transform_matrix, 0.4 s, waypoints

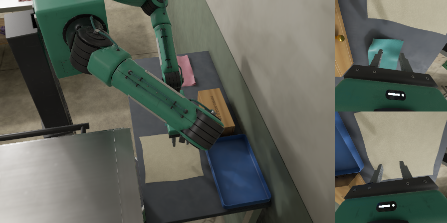R 374 -286 929, 0 0 -100, -98 17 0, 49. L 403 -102 924, 1 1 -100, -98 19 0, 49. Base. Camera 25 -1081 2126, 23 62 -75, 94 -35 0
right matrix: -0.174 -0.985 0.001 0.374 -0.985 0.174 0.005 -0.286 -0.005 0.000 -1.000 0.929; gripper: 0.049
left matrix: -0.190 -0.982 0.006 0.403 -0.982 0.190 0.009 -0.102 -0.010 -0.005 -1.000 0.924; gripper: 0.049
base: 0.000 0.000 0.000

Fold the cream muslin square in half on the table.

right matrix: -0.174 -0.985 -0.001 0.350 -0.985 0.174 0.004 -0.317 -0.004 0.002 -1.000 0.926
left matrix: -0.191 -0.982 0.008 0.383 -0.982 0.191 0.008 -0.132 -0.009 -0.006 -1.000 0.922
